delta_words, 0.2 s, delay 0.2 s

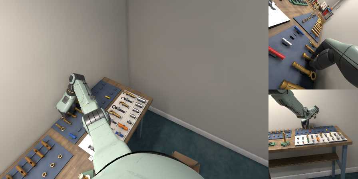R -433 761 442, -19 98 7, -54 -5 -84, 0, tips 19 45 148, 22 70 150, 8 52 84, -13 49 74. Base. Camera 792, 0 76 65, 100 0 0

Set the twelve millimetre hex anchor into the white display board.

R up 43 away 1 tipaway 0t502516495i502485494m500500495r500501496
